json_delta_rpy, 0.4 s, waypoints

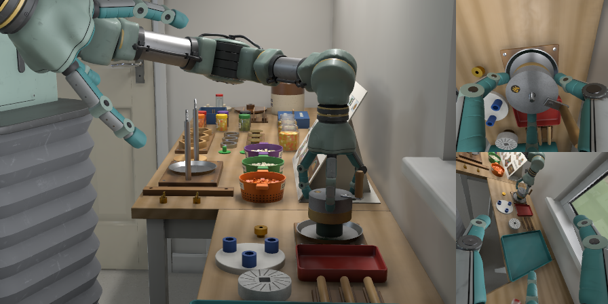R 455 -126 1199, 27 81 -51, 96 -27 8, 142, tips 0 -82 147, 71 41 147, -71 41 147. L 511 429 914, 0 0 -100, 67 74 0, 83, tips 0 49 147, 43 -25 147, -43 -25 147. Base. Camera 881 -715 1277, -45 87 -22, 89 46 -1

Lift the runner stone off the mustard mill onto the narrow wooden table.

{"right": {"position": {"x": 0.3, "y": 0.0, "z": -0.1}, "rotation": {"roll": 0.0, "pitch": -0.1, "yaw": 0.0}}, "left": {"position": {"x": 0.0, "y": -0.1, "z": -0.7}, "rotation": {"roll": 0.0, "pitch": 0.0, "yaw": 0.1}, "grip": 0.46, "thumb": {"thumb_x": 0.0, "thumb_y": -6.0, "thumb_z": -0.4}, "index": {"index_x": -7.4, "index_y": 4.0, "index_z": -1.0}, "middle": {"middle_x": 7.3, "middle_y": 4.3, "middle_z": -0.9}}}
